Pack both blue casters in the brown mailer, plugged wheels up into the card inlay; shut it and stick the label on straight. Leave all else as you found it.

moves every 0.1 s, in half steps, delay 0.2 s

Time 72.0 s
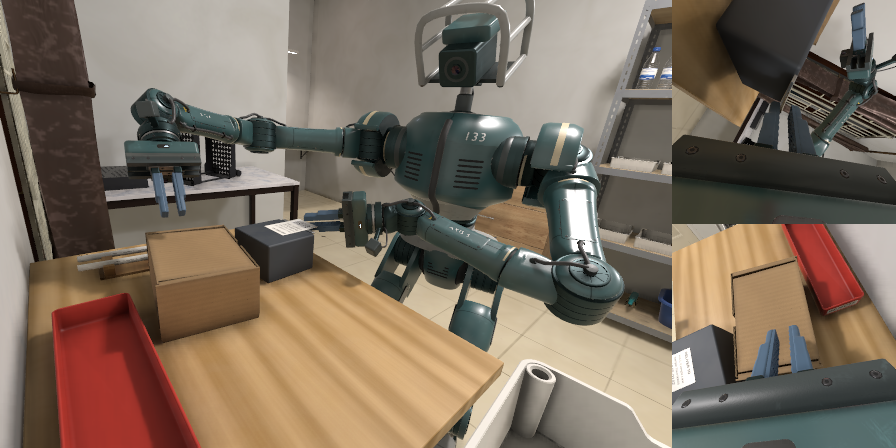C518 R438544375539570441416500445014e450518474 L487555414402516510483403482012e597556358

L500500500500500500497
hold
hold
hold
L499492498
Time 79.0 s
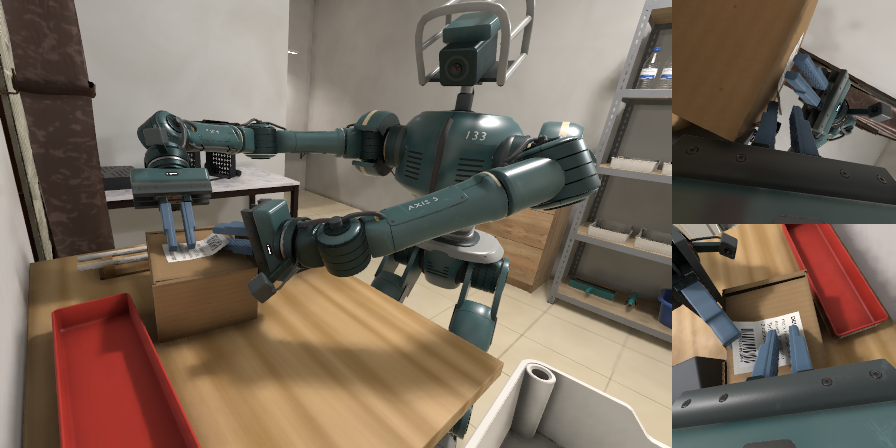C518 R447553362539570440416500446014e452520465 L457549370412517545476403490016e575514358

L528498500
L534496498500500500510
L539482481
R498508501 L540470464500500500518
R501502504503498500500 L539462453
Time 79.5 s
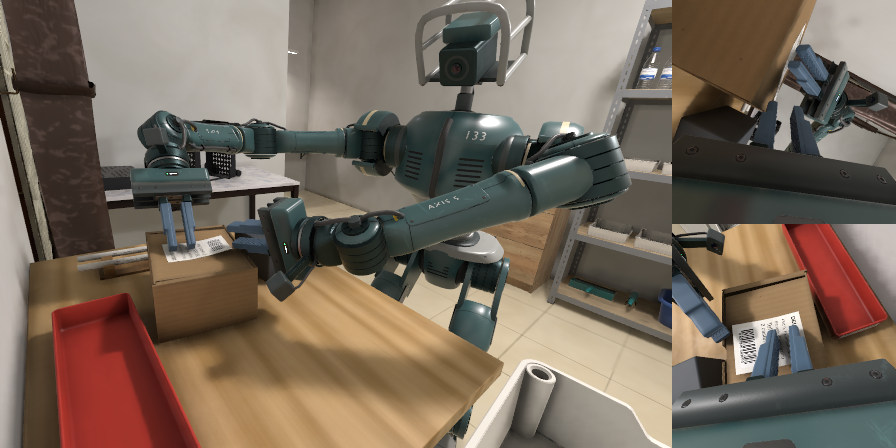C518 R447553362539570440416500446014e452520465 L463548370412517545476403490022e581512355

R508494506504498502500 L533460452500500500505
R523490515 L523468462
R536490525 L515480474
R539498528502500499500 L508490488
R533504522
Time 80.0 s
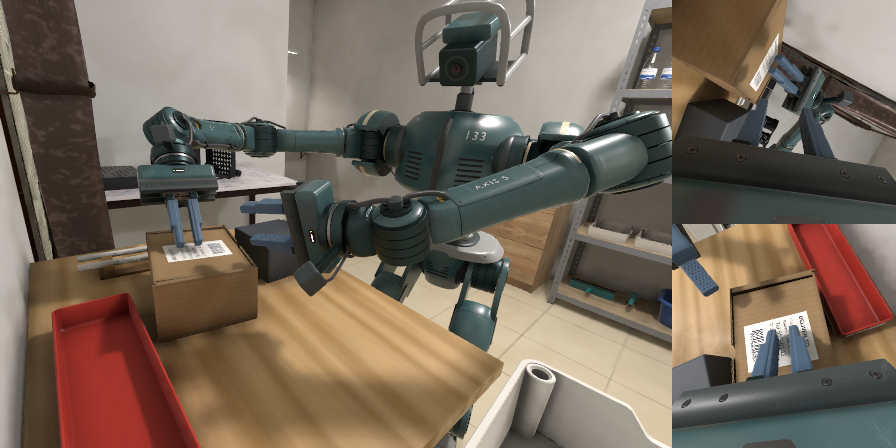C518 R450552364538571441416500445014e451520467 L472539359412517544476403490040e590505351

R521512513
R511518507
R503518503
R501514502
R501516502
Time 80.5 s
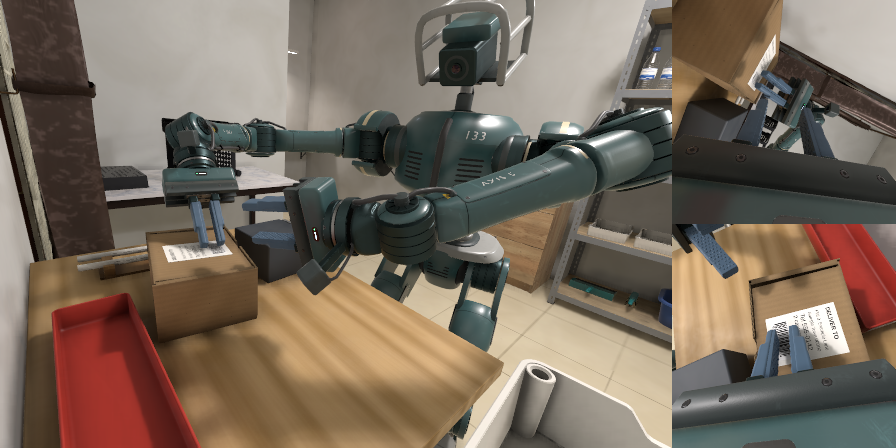C518 R456553368539571441416500445014e450520474 L473538358412517544476403490040e591504351

hold
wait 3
L497502500
hold
hold
hold
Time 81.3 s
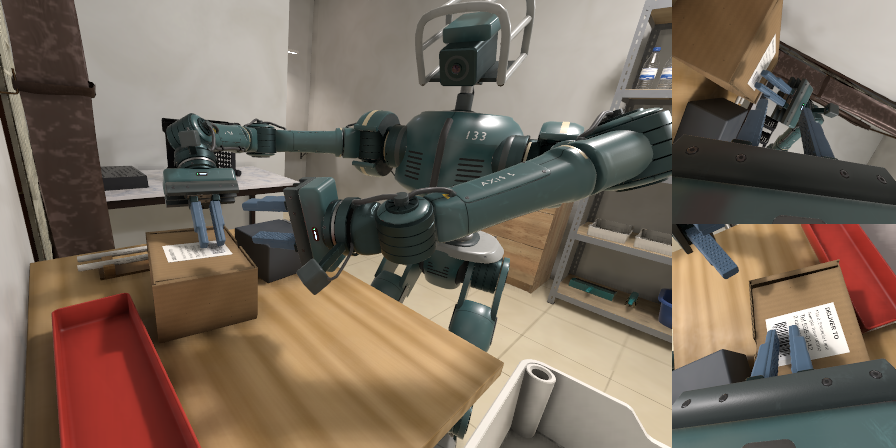C518 R456553368539570440416500445014e450521474 L472538358412517544476403490040e590505351

R501508502 L500492497500500500505
R501496502504498499511 L502480496501500502520
R500472503 L506460495
R495446504500500500536 L509444495500502500524
R494422508500500500500 L513434494e512452508
R488414510500498500539e500460497 L512440493500500500512e512458508
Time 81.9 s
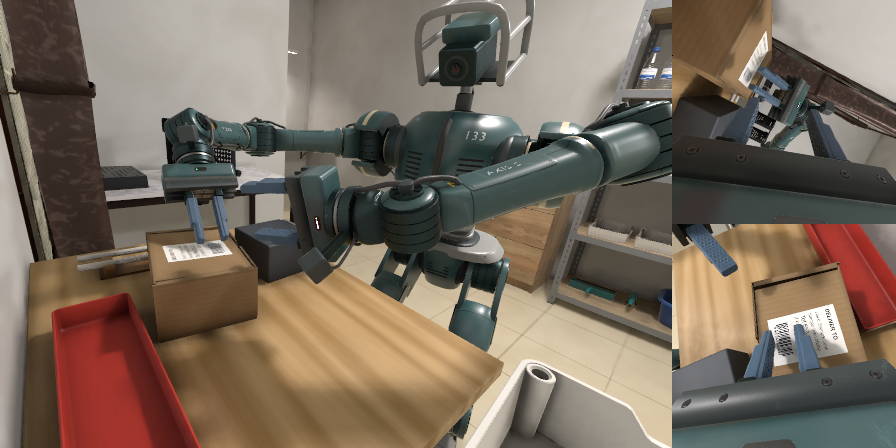C518 R456550369539571442417501445030e450520474 L473532357412516545477403489064e592503351

R488420510 L511454494e511468507
R489434509500500500528 L506470495
R492456506
R495472504
R498486501
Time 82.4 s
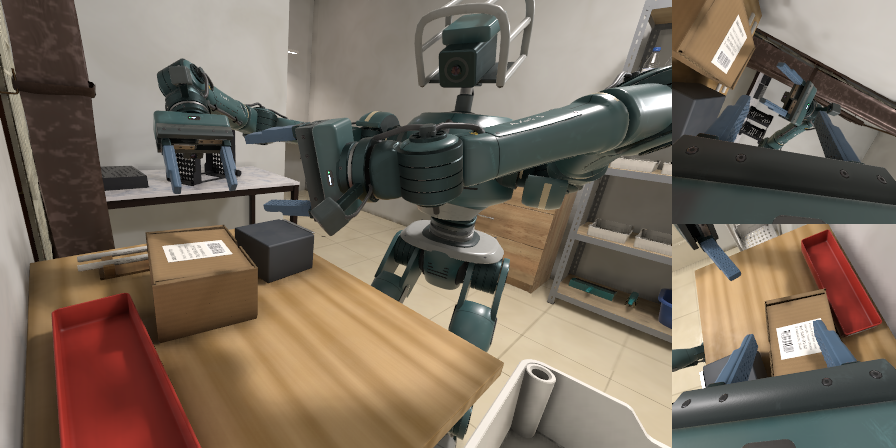C518 R453531371539571442417501444075e450511473 L476520356412516545477403489080e594493352

L500500500
hold
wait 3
R497502500
L501498502
hold
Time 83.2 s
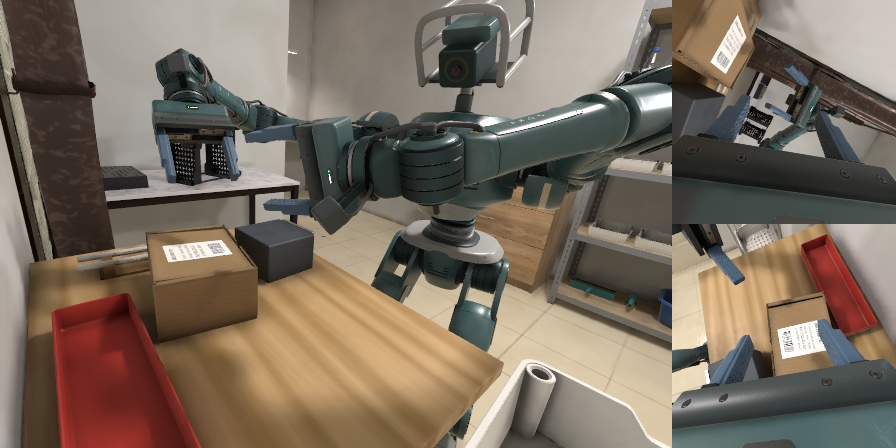C518 R453528371539571442417501444080e450510473 L476520356412516545477403490080e594493352

hold
hold
hold
hold
hold
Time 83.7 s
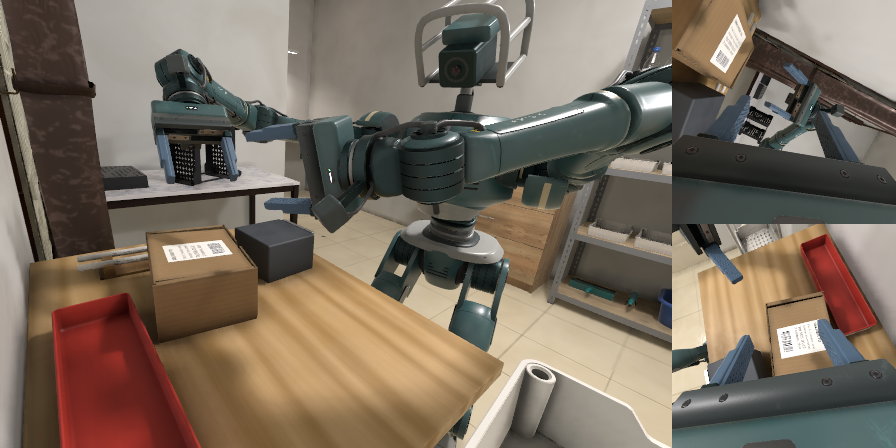C518 R453528371539571442417501444080e450510473 L476520356412516545477403489080e595493352

hold
hold
hold
hold
hold
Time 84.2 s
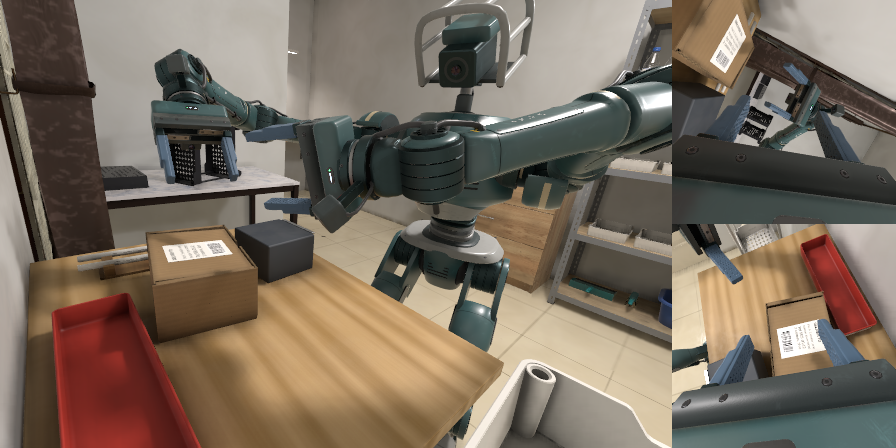C518 R453528371539571442417501444080e450510473 L476520356412516545477403490080e595493352

done
